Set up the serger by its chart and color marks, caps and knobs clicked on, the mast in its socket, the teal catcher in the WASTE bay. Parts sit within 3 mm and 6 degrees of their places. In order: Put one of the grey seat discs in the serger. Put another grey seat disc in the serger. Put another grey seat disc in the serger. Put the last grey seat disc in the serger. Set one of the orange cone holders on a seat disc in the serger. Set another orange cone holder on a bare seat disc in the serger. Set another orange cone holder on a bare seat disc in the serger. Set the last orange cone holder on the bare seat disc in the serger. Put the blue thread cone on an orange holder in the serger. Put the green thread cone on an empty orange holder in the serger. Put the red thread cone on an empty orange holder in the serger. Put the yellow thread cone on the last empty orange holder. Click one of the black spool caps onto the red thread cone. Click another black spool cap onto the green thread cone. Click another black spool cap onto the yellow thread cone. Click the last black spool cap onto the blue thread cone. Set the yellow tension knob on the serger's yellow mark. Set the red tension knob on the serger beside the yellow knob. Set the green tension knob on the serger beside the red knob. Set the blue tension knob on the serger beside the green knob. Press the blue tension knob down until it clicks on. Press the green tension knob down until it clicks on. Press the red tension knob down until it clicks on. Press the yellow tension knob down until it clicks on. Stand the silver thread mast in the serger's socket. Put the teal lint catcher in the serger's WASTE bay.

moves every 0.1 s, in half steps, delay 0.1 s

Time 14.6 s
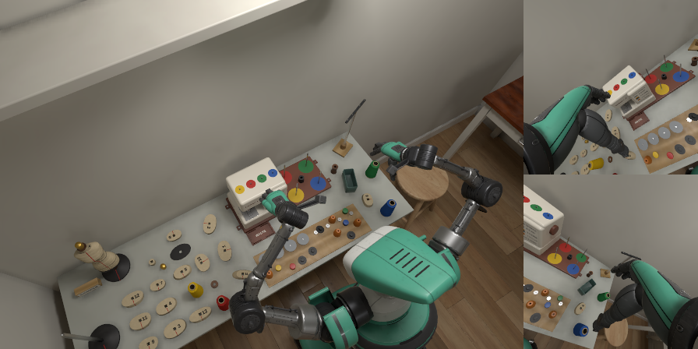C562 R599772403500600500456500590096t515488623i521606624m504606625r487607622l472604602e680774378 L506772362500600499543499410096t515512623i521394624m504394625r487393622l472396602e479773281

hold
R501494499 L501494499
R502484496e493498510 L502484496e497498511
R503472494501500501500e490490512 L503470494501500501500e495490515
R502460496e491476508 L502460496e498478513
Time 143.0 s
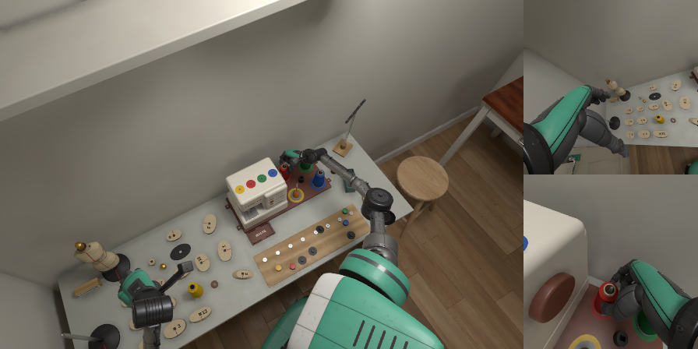C562 R513849446463590478449501586023t514520624i515571625m506545563r490543556l478542551e592785370 L423725290500600499578499437096t515512623i521394624m504394625r487393622l472396602e435738217

hold
Rt502510498i502490498
Rt499500500i500499500
Rt500499500i500501500
Rt500499500i500501500
Rt501499500i500502500
Rt501498500i500502500
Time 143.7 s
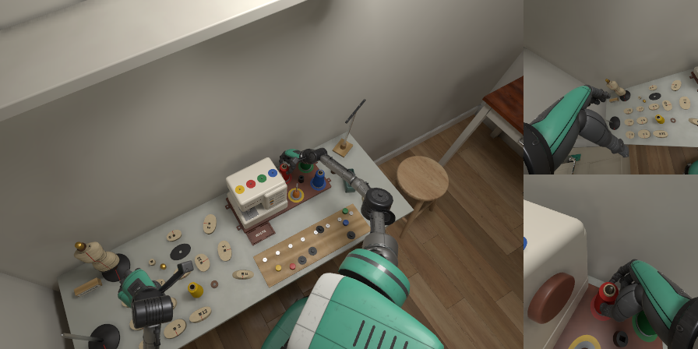C562 R513849446463590478449501586026t514518624i515574625m506545563r490543556l478542551e592785370 L423725290500600499578499437096t515512623i521394624m504394625r487393622l472396602e435738217

Rt501493500i500508500m500499504r500499504l500499503
Rt500494500m500498507
Rm500498507r500497504l501498506
Rm500500506r500499505l500499504
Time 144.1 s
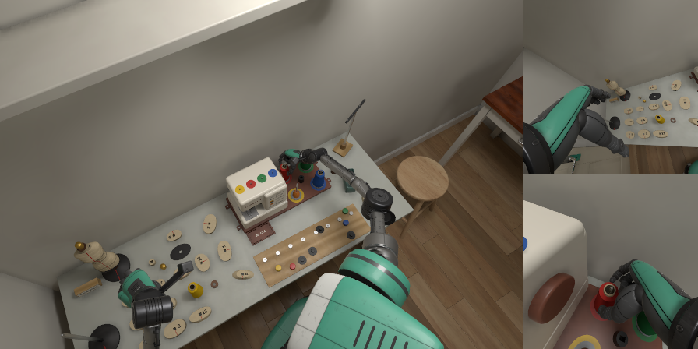C562 R513849446463590478449501586034t515513624i515580625m506543567r490542559l478541553e592785370 L423725290500600499578499437096t515512623i521394624m504394625r487393622l472396602e435738217

Rm500501504r500499505l500500503
Rm500501503r500500504l500500502
R504490502
R513470507m500500501r500500502l500500501
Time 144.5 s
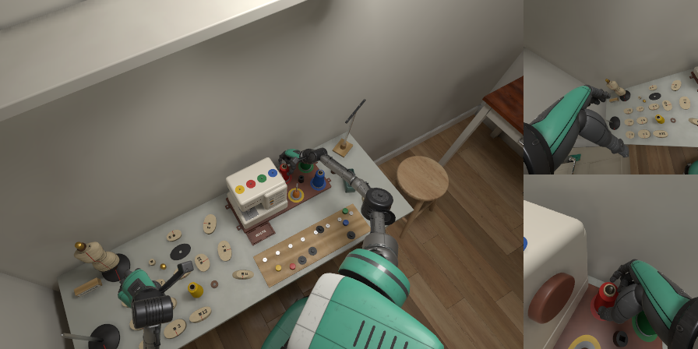C562 R513849446463590478449501586037t515511624i515582625m506544573r490540565l478540558e592785370 L423725290500600499578499437096t515512623i521394624m504394625r487393622l472396602e435738217

R520448509r500500501l500500501e521470505
R524432505
R524420494500498500500
R519408474500496500500
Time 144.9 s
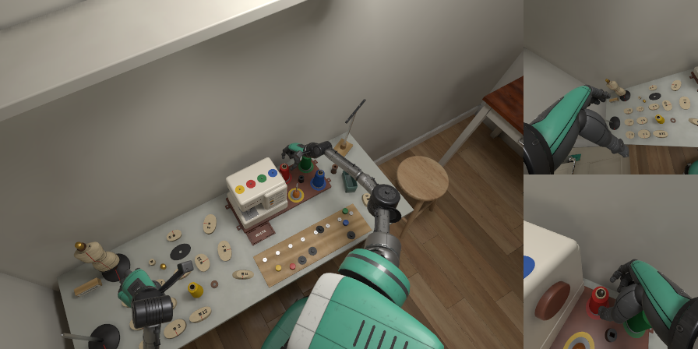C562 R517837448463590478449500586037t515511624i515582625m506543574r490540566l478540559e596780371 L423724290500600499578499437096t515512623i521394624m504394625r487393622l472396602e435738217

R510406452500496500500l501499501
R500412436499494501500
R489422425499494501500
R480430417499494501500
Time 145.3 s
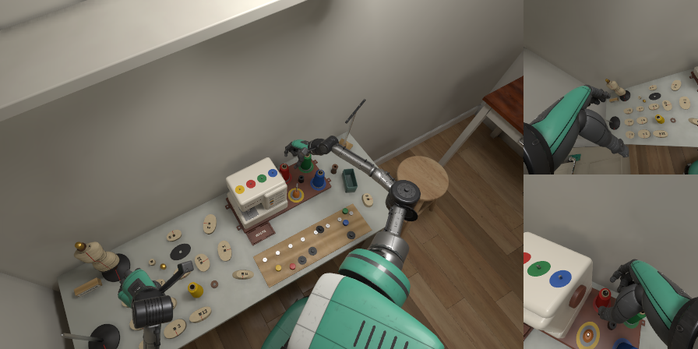C562 R519818437464590477446500584037t515511624i515582625m506543574r490540566l479539560e609768369 L423724290500600499578499437096t515512623i521394624m504394625r487393622l472396602e435738217

R469440411499492499500
R459450410497492500500
R450460409499492501500
R445470409499490501500
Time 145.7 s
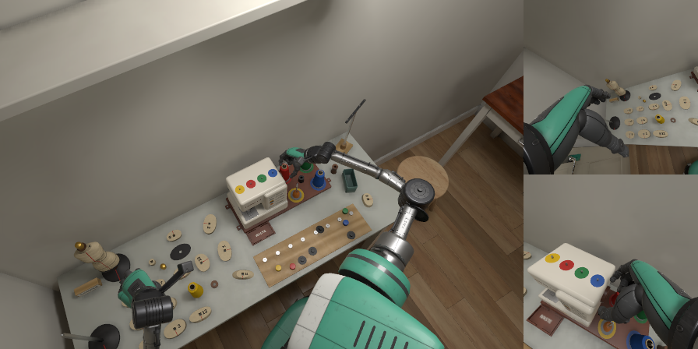C562 R512806418465590475442500582037t515511624i515582625m506543574r490540566l479539560e615758365 L423725290500600499578499437096t515512623i521394624m504394625r487393622l472396602e435738217

R437480411500490500500
R432490413500490500500
R427500414499490501500
R426506419499492501500
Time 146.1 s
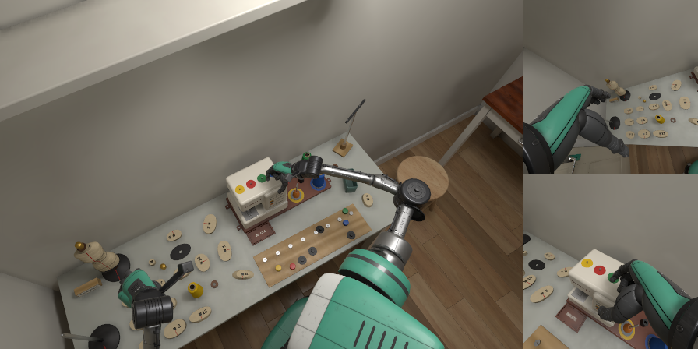C562 R499802398467591473437500577037t515511624i515582625m506543574r490540566l479539560e613761367 L423724290500600499578499437096t515512623i521394624m504394625r487393622l472396602e435738217

R423512421500492500500e444550522
R422518423500490500500
R420522424500490500500
R420526427500492500500
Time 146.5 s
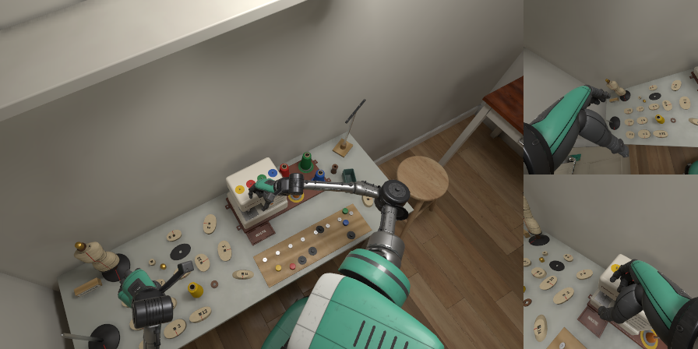C562 R482805381469590471432500573037t515511624i515582625m506543574r490540566l479539560e601772371 L423724290500600499578499437096t515512623i521394624m504394625r487393622l472396602e435738217

R420528430500492500500
R421530428500492500500
R421532428501492501500
R423534430501492501500
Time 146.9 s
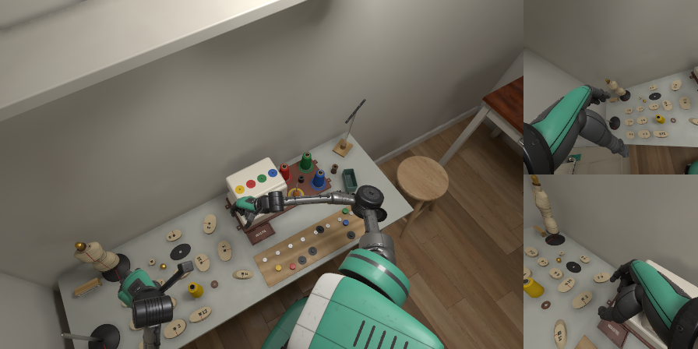C562 R465811365471591469427501569037t515511624i515582625m506543574r490540566l479539560e584784372 L423725290500600499578499437096t515512623i521394624m504394625r487393622l472396602e435738217

R423536430499492501500e420532485
R424536429500492500500
R426538427501492501500
R427538426501494501500
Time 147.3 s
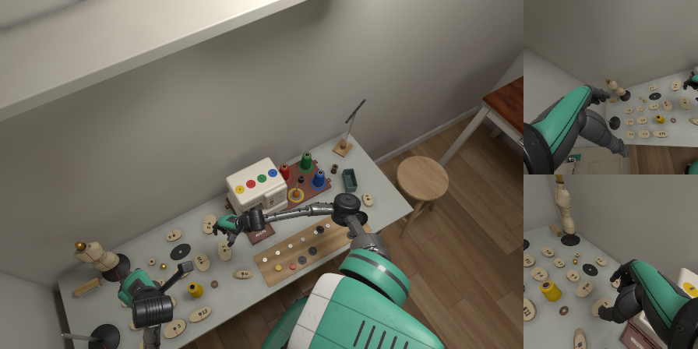C562 R449819350473591467423501564037t515511624i515582625m506543574r490540566l479539560e566791369 L423724290500600499578499437096t515512623i521394624m504394625r487393622l472396602e435738217

R430538426501494501500
R430540426e428518461
R434542425499496501500
R437544425
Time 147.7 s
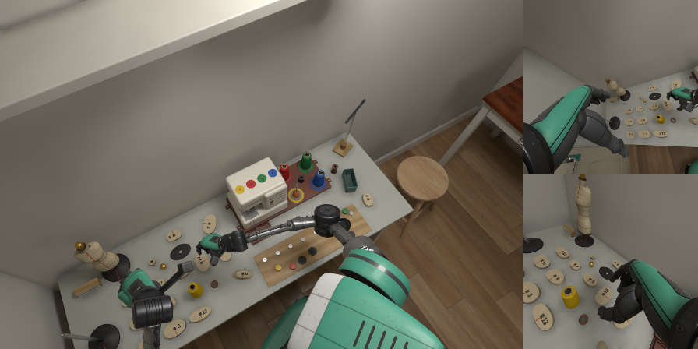C562 R435827336474591466421500561037t515511624i515582625m506543574r490540566l479539560e549797361 L423725290500600499578499437096t515512623i521394624m504394625r487393622l472396602e435738217

R449544435500498500500
R466540452
R481528474
R493512490
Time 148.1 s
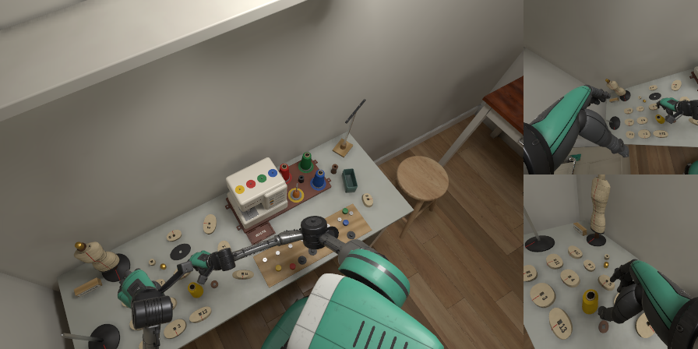C562 R423837321476591465419501559037t515511624i515582625m506543574r490540566l479539560e538800351 L423725290500600499578499437096t515512623i521394624m504394625r487393622l472396602e435738217

hold
hold
hold
hold
R493522493
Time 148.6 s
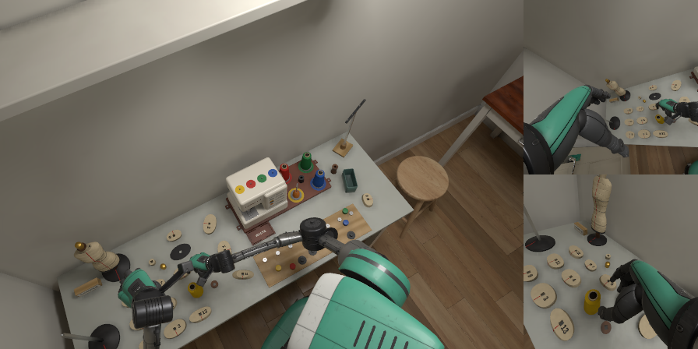C562 R423837320475591466420500559037t515511624i515582625m506543574r490540566l479539560e537801350 L423724290500600499578499437096t515512623i521394624m504394625r487393622l472396602e435738217

R486544483
R484556477
R484558477e487512474
R486554480501500501500e486510477
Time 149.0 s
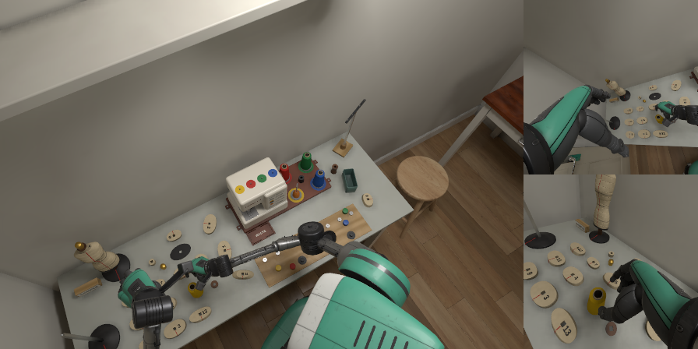C562 R421843318475590465420501559037t515511624i515582625m506543574r490540566l479539560e535803346 L423725290500600499578499437096t515512623i521394624m504394625r487393622l472396602e435738217

R489542483
R495522491
hold
R500500500
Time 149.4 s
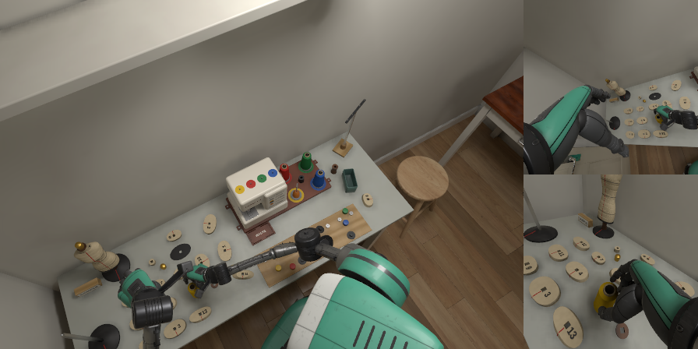C562 R418854314475590466420500559037t515511624i515582625m506543574r490540566l479539560e532805342 L423725290500600499578499437096t515512623i521394624m504394625r487393622l472396602e435738217

hold
Rt500503500i500497500
Rt500508500i500491500
Rt500512500i500488500
Rt500511500i500488500
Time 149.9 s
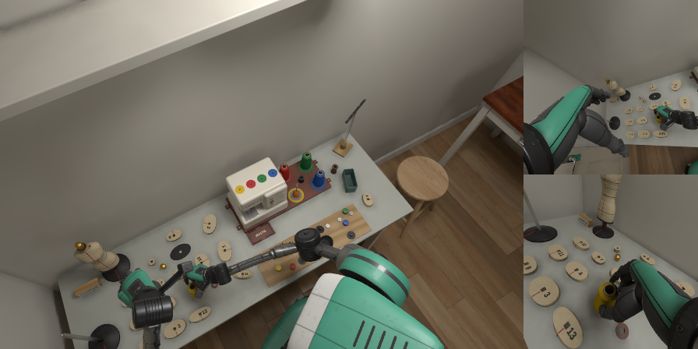C562 R418854314475590466420500559029t515516624i515576625m506543574r490540566l479539560e532805341 L423725290500600499578499437096t515512623i521394624m504394625r487393622l472396602e435738217

Rt500510500i500490500
Rt501503499i501494499r500500499l500500499
Rt501511497i502487496m500500497r500500497l500500498
Rt502518495i503481494l501500497
